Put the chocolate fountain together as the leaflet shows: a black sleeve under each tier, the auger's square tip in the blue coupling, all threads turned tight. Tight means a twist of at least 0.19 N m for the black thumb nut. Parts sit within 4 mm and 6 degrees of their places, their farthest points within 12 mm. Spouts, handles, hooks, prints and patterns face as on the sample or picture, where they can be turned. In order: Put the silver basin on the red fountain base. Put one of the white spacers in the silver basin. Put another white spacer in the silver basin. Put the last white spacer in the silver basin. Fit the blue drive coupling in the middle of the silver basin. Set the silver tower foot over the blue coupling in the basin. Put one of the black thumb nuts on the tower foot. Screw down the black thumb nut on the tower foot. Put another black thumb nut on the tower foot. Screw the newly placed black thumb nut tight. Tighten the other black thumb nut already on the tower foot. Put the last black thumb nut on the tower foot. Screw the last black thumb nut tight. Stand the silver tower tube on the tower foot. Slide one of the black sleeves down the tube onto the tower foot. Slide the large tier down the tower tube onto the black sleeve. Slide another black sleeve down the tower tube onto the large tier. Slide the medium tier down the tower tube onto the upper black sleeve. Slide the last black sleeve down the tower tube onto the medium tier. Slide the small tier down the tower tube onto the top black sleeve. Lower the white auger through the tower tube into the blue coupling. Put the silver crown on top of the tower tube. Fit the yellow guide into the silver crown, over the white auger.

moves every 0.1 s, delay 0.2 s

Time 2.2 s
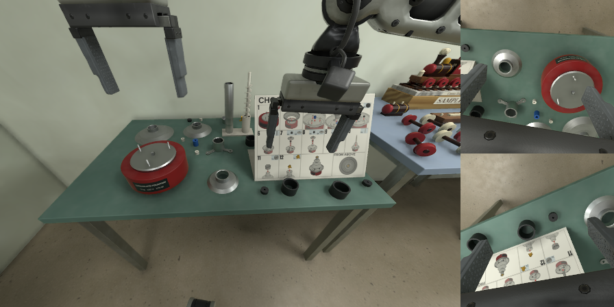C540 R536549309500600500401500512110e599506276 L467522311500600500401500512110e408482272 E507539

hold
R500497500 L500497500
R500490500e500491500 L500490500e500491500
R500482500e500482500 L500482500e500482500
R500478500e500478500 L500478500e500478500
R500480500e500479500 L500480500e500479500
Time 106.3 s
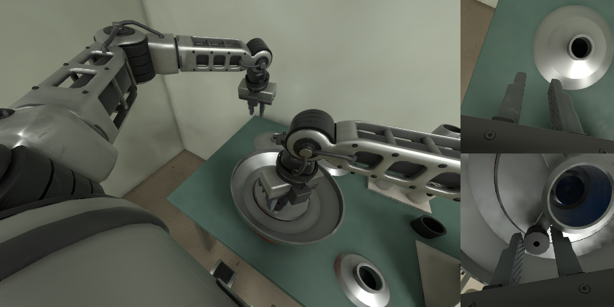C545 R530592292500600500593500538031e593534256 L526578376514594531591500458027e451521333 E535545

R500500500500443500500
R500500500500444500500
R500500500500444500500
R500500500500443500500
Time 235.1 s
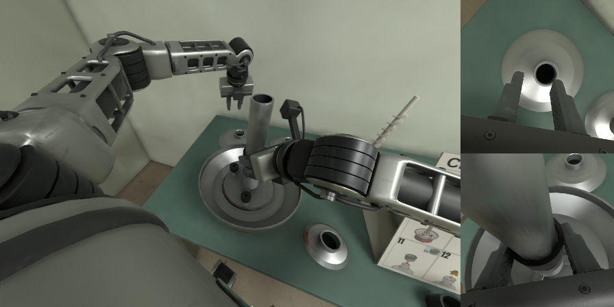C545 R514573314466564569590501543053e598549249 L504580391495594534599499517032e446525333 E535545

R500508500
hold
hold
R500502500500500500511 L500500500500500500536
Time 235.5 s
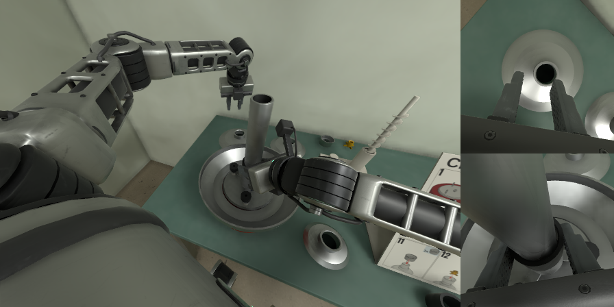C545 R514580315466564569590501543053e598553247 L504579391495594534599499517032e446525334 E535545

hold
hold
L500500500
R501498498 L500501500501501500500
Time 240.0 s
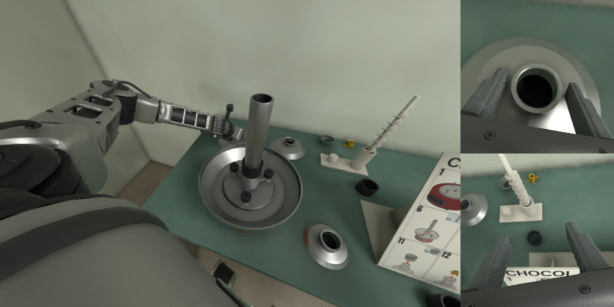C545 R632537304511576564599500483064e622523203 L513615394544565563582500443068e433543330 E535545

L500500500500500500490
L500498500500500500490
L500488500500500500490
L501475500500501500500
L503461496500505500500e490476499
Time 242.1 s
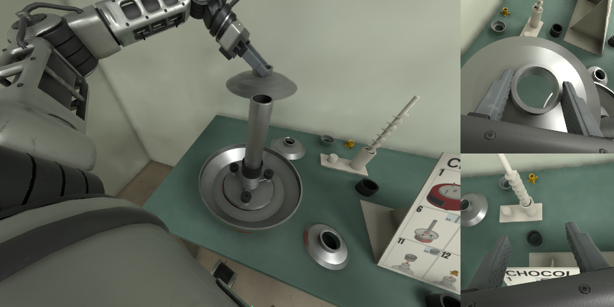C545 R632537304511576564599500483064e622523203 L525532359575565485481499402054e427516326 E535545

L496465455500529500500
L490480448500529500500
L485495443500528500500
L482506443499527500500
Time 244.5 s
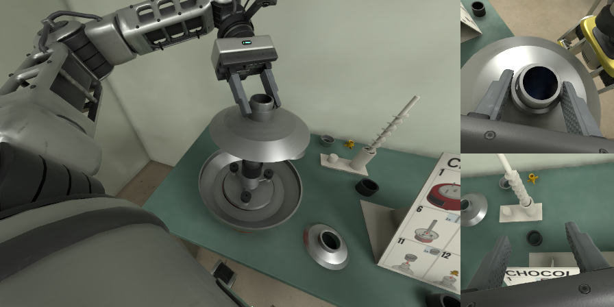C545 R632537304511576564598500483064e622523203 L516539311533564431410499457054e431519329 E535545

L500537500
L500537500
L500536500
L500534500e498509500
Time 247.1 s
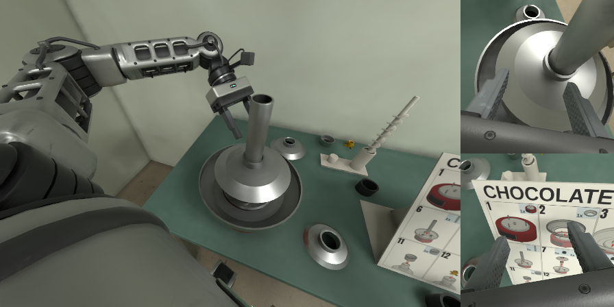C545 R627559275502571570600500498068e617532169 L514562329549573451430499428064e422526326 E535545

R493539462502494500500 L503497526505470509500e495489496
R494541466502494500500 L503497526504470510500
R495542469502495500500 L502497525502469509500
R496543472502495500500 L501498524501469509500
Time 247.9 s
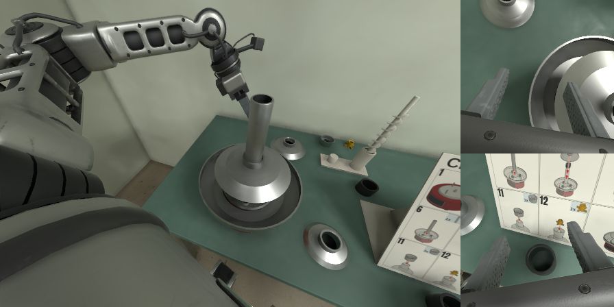C545 R623594246490566575599500514068e602528145 L516560351545589506514499401064e422519325 E535545

R497532486501498499500 L500498515498479506500
R498522490500498500500 L500499509498486504500
R499510495 L499499504
L500500502500498501500
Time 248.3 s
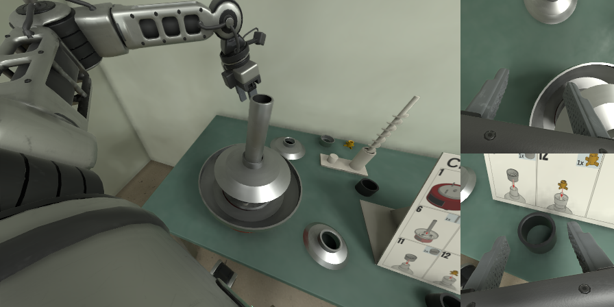C545 R621609239487564576599500517068e602531145 L516559358532593517547499412064e429513327 E535545

hold
R500500500
R499502502
R498509507
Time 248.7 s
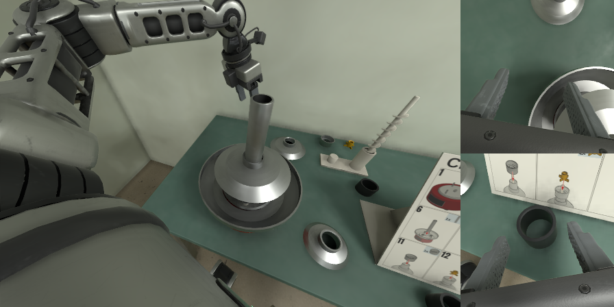C545 R621610239486564575598500518068e603532146 L516559359530594517551500414064e431512327 E535545

R497515513500499499500
R496518516 L500500500
R496518516
R497516514
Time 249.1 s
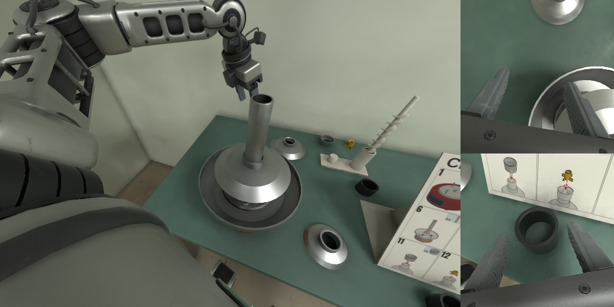C545 R620615242486564575598500519068e605533149 L516559359530594517551500414064e431512327 E535545

R498512510
R499507505
hold
R500500500
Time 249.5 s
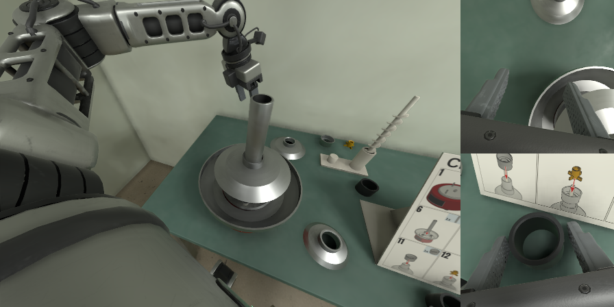C545 R619621248486564575598500519068e611535156 L516559359530594517551500414064e431512327 E535545

hold
R500499500500500500460
R500500500500500500460
R500500500500500500460
R500500500500500500490
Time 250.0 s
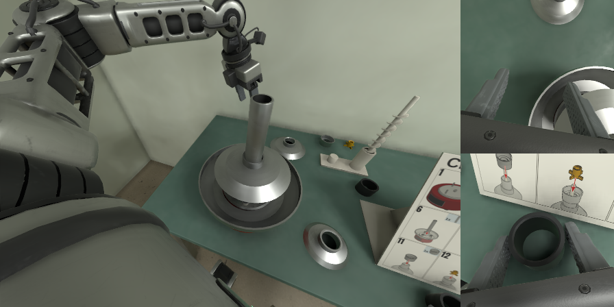C545 R619621248486565575598500519054e611535157 L516559359530594517551500414064e431512327 E535545

R500497500501500500490
R500487501501500500490
R498474502
R492463507
R484458513
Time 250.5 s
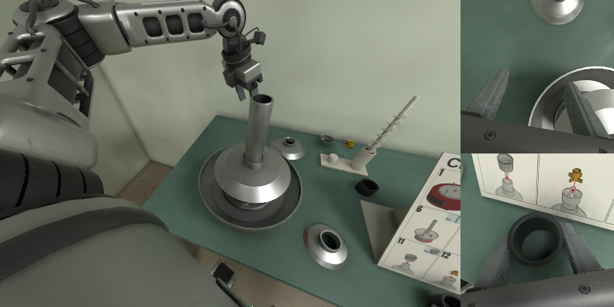C545 R619619248486564576598499519054e610535156 L516559359530594517551500414064e431512327 E535545

R475458521
R468460527
R464461530
R464461530500500501500
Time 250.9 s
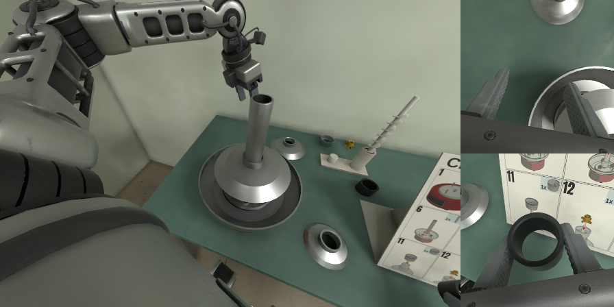C545 R613602253486564575598499519054e606532150 L516559359530594517551500414064e431512327 E535545

R465461530
R465461530
R465460530
R465460530
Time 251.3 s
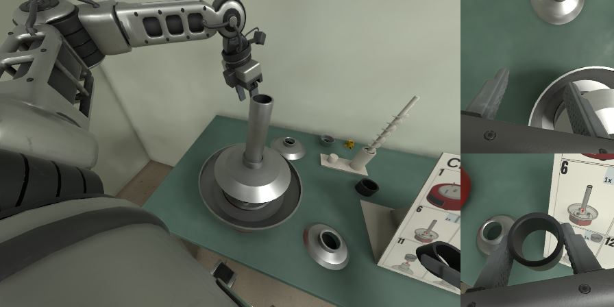C545 R597585266486564575598499519054e610532155 L516559359530594517551500414064e431512327 E535545

R465461530
R465461530e519495554
R464461530e516490559
R464461530e510484562
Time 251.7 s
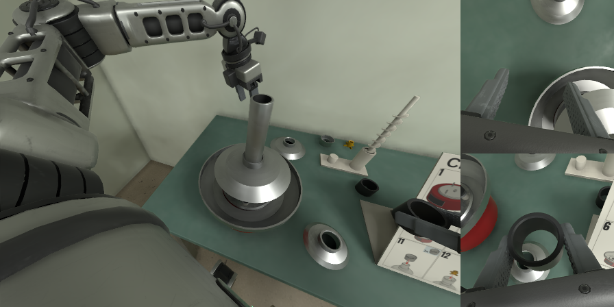C545 R582568279486564575598499519054e618534171 L516559359530594517551500414064e431512327 E535545

R465461530
R465461530
R464461530
R464461529
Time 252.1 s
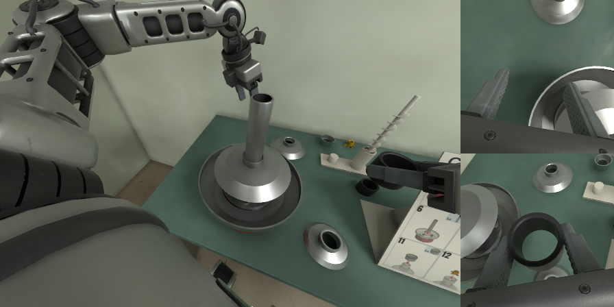C545 R567551292486564575598499519054e622527197 L516558359530594517551500414064e431512327 E535545

R464461529
R462462528
R458465526e470468544
R454470522e466469540
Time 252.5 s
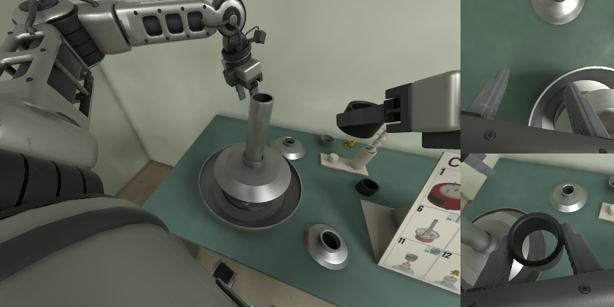C545 R552534304486564575598500519054e616516222 L516558359530594517551500414064e431512327 E535545

R450479515e464474536
R449489508500499500500e464479531
R451497503
R460504499
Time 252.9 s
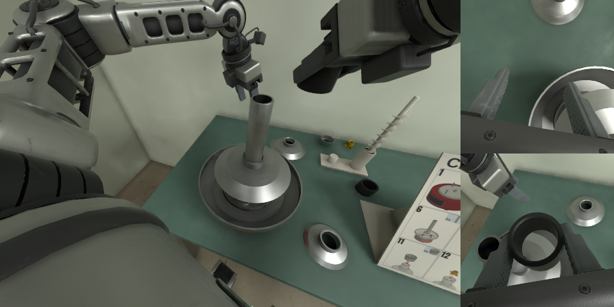C545 R532522313486564575598499519054e602503240 L516559359530594517551500414064e431512327 E535545

R475511499
R488513500
R496509500
hold
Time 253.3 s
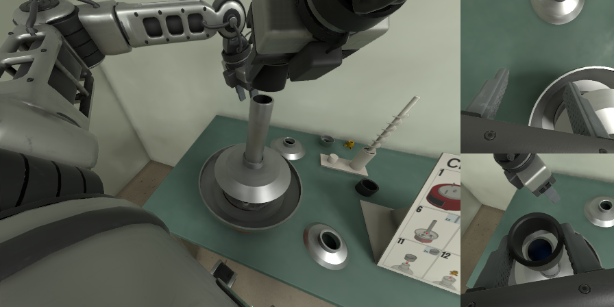C545 R515523314486564575598499519054e590499248 L516559359530594517551500414064e431512327 E535545

hold
R502505501
R503511502
R502515501
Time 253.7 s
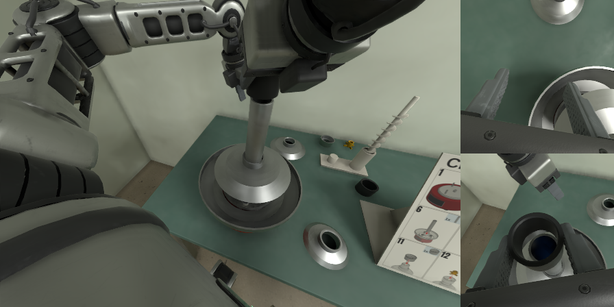C545 R514526314485564575598499519054e590500249 L516559359530594517551500414064e431512327 E535545

R501517500
R500523500
R500531500
R500537500
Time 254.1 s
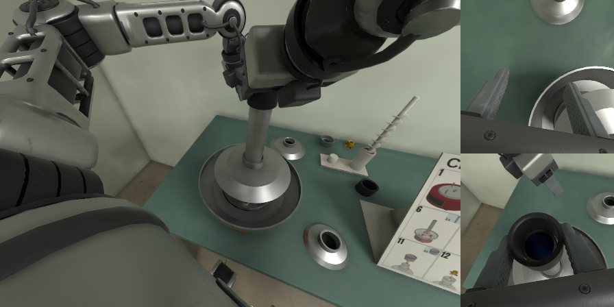C545 R515531314485564575598499519054e591503250 L516559359530594517551500414064e431512327 E535545

R500539500
R500539500e502517505
R500538500
R500536499
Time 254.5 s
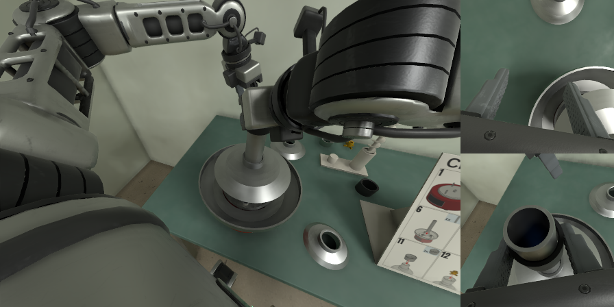C545 R515546315485564575598499519054e592510253 L516559359530594517551500414064e431512327 E535545

R500533500
R500525500
R500517499
R500508499
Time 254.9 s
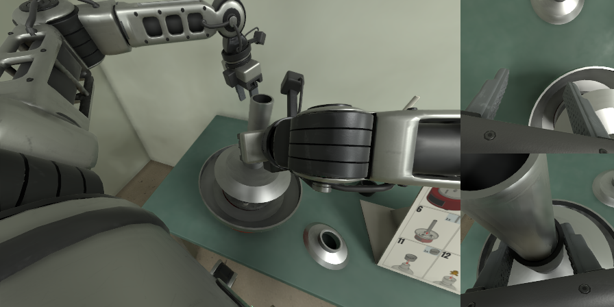C545 R515562315485564575598499519054e592518255 L516559359530594517551500414064e431512327 E535545

hold
R500502500
hold
R500502500499500500510 L500500500500500500504
hold
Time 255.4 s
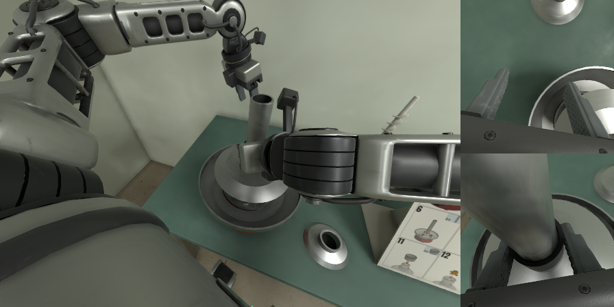C545 R515566315485564575598499520054e592521256 L516559359530594517551500414064e431512327 E535545

hold
hold
R501498499 L501501500
R502493492 L506506503501502498500
R504486484e505487493 L513513507502504496500
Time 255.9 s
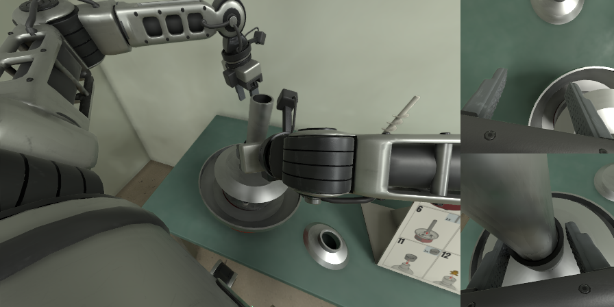C545 R515566314485565575598499520064e592521256 L516559359530594517551500414068e431512327 E535545

R509480478501502500500 L523522511503505494500
R515479476501503500500 L532529515504507492500
R526482482501506500500 L538535517505509490500
R538486488501510500500 L540537518505509488500
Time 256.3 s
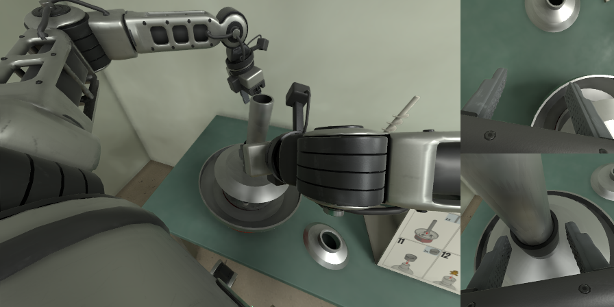C545 R517561308486564575598499519064e595517253 L521564362535592518546500411068e434515329 E535545

R550488491502513500500e526493468 L541538519505509488500
R558487492503515500500e529494461 L541537519504509488500
R562487492503516500500e528498457 L541537518504510488500
R562488492503516500500e524500456 L540537518504509488500
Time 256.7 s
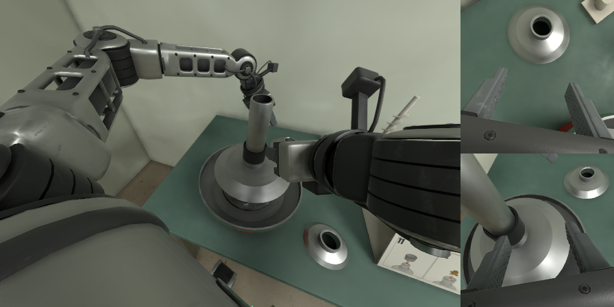C545 R532554302496562578600499505064e604514242 L538580369551584518534499406068e443524333 E535545

R562487491503516500500 L537537515503507490500
R562487491502517499500 L532534512502505492500
R563487491502517499500 L524528508501503495500
R563487491503516499500e510505458 L516520505
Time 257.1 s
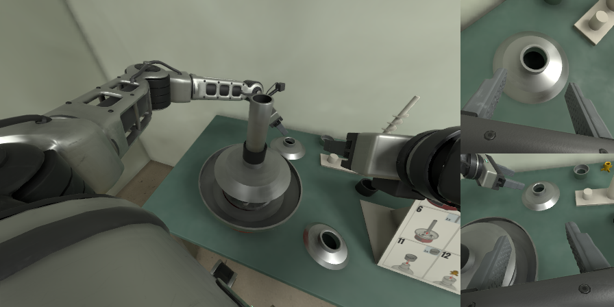C545 R559549298515559580598500482064e615514223 L554595377566574514522499402068e457538334 E535545

R562487489503516499500e507504460 L508510502501501499500
R562487489503517498500e504504466
R562487490503517498500e503506469
R561487490502516498500e502505472 L500500500
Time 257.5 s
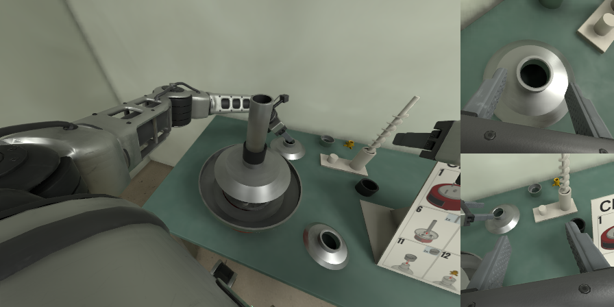C545 R586543294534556576591500459064e620516204 L562605379570571512518499402068e466547332 E535545

R558488490502515498500e500503478
R553489491502514498500
R540491493502511499500
R527494495501508499500
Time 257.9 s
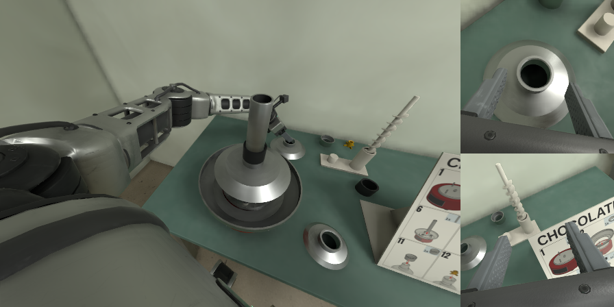C545 R612538290553552567579500438064e621518193 L562605379570571513518500402068e466547332 E535545

R513497497
R504499499
hold
hold
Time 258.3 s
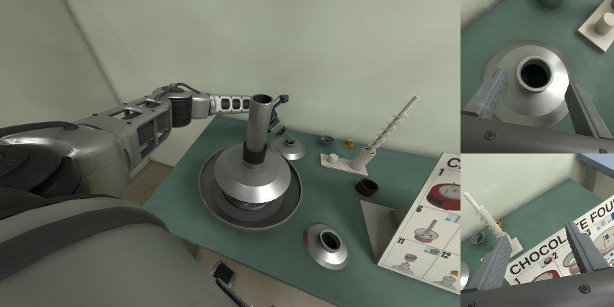C545 R625535288561550561571500429064e621519189 L562605379570571513518500402068e466547332 E535545

L506508502
L511516503500499500500
L514520503
L514519503
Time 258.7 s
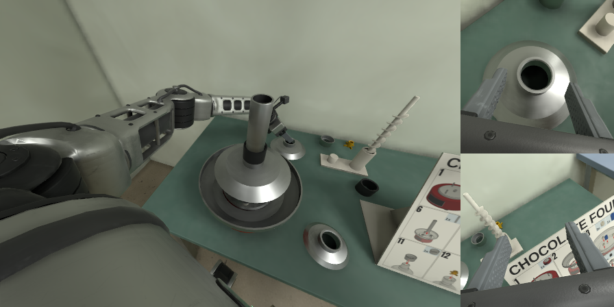C545 R625535288561550561571500429064e621519189 L564607379570571513518500402068e468548332 E535545

L513518502
L511515502
L506508501
hold
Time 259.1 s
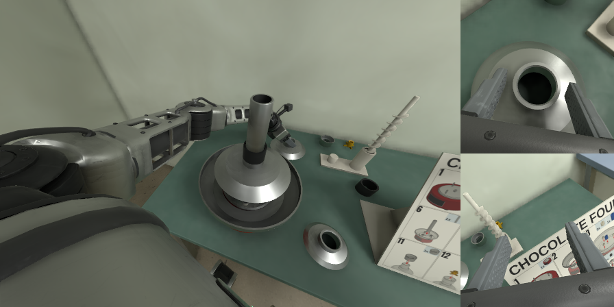C545 R625535288561550561571500429064e621519189 L569615380570571513519500402068e478554328 E535545

hold
L500500501500500500460
L500500501500500500460
L500500500500500500460
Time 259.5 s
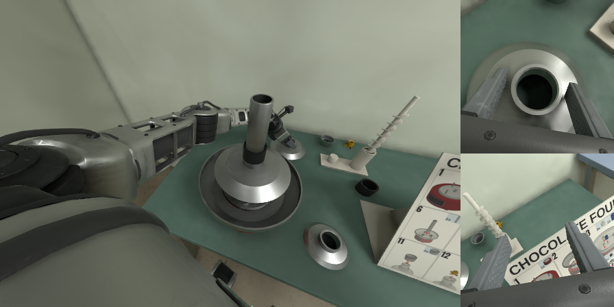C545 R625535288561550561571500429064e621519189 L570616381570571513519500402066e482555326 E535545

L500500500500500500490
L500498500500500500490
L500489500500500500490
L499476499
L496462495501503500500
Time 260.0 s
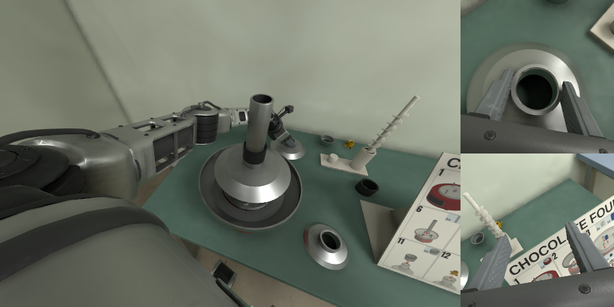C545 R625535288561550561571500429064e621519189 L570616381570571513519499402054e482555326 E535545

L492453489500506500500
L486449482500511500500
L481448476500514500500
L478448473500516500500
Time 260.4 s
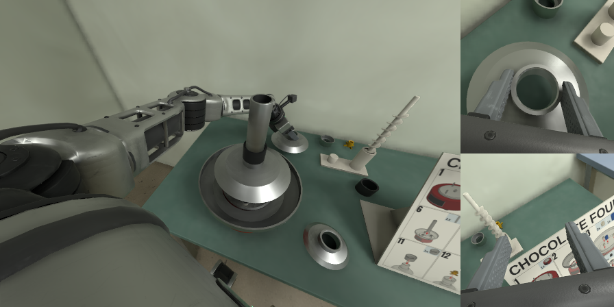C545 R625535288561550561571500429064e621519189 L569602378570571511515500401054e473547331 E535545

L478448472499517499500e469475504
L478448471499517499500e473478502
L478447471500517500500e477481501
L478447472500517500500e482480499
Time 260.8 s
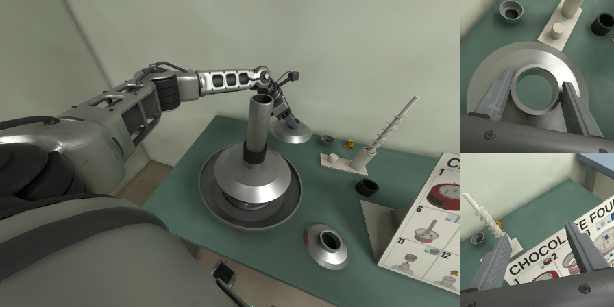C545 R625535288561550561571500429064e621519189 L560580368571571495493500400054e458536334 E535545

L478447472500517500500
L477448472499516500500
L477447472499516500500
L477447472500517499500
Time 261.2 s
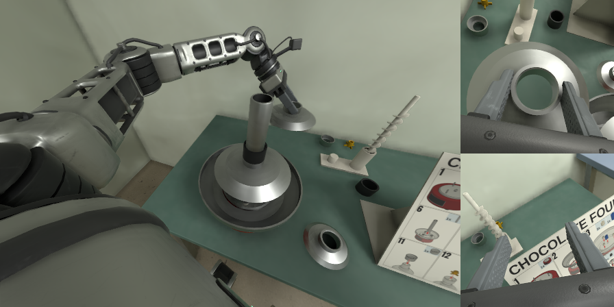C545 R625535288561550561571500429064e621519189 L550558356567571479469500405054e450527334 E535545

L477447472500517499500
L477447472500517500500
L477447471499517500500
L475450469499518500500
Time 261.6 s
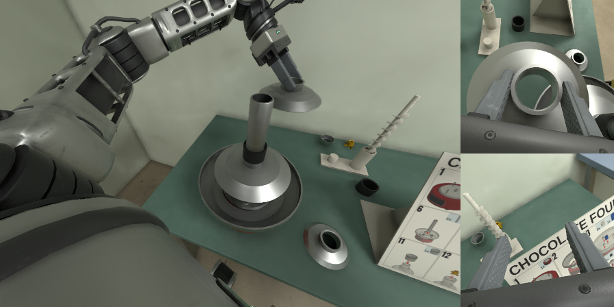C545 R625535288561550561571500429064e621519189 L540536344561571464448500414054e446520333 E535545

L473455466500519500500e499480495
L473469464500519499500
L474484463500518499500
L475500464499517500500
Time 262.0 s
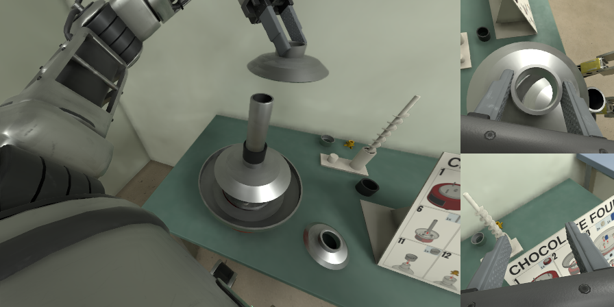C545 R625535288561550561571500429064e621519189 L530516331549571449428500430054e446512331 E535545

L477510466499516500500
L483520474499512500500
L489526484499507500500
L495526492499504500500
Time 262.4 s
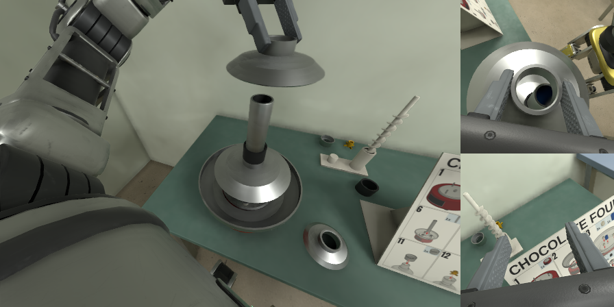C545 R625535288561550561571500429064e621519189 L519514315536571439414500450054e441514331 E535545

L499522498
L500513500
hold
hold
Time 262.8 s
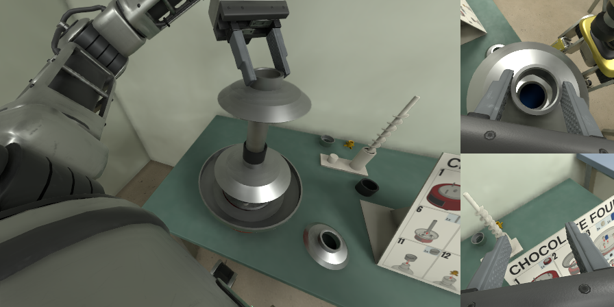C545 R625535288561550561571500429064e621519189 L516525311531570436410500456054e437519331 E535545

hold
hold
L500505500
L500511499e496501499
L499514499500500501500
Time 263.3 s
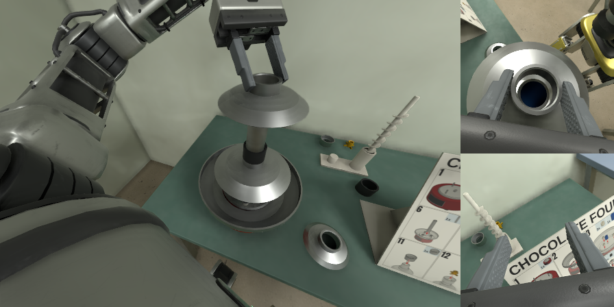C545 R625535288561550561571500429064e621519189 L516526311531570436410500456054e437520331 E535545

L500515500
L500523500
L500530501
L500535501
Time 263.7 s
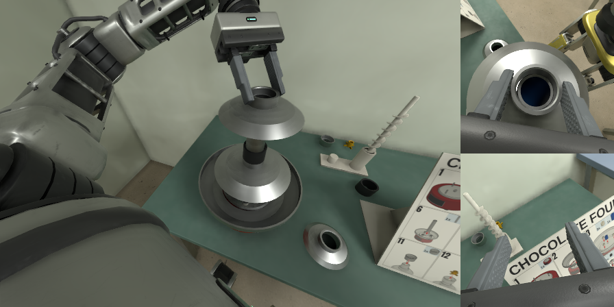C545 R625535288561550561571500429064e621519189 L516533311530571436410499456054e435521330 E535545

L500536500
L499535500
L500532500
L500524501
